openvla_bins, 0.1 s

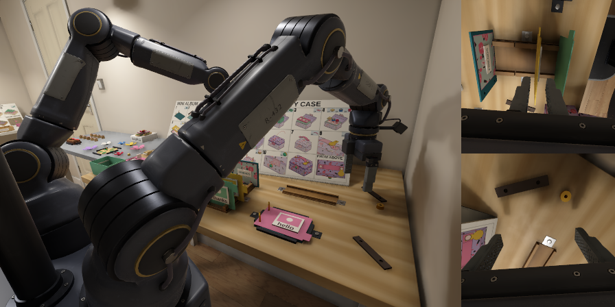R 363 69 622, 7 94 33, -5 33 -94, 104. L -20 17 646, 7 94 33, -56 31 -77, 22. Base. Camera 369, -7 -94 -33

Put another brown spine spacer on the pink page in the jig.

141 126 131 128 122 126 242 128 128 128 128 128 128 50 128 128 128
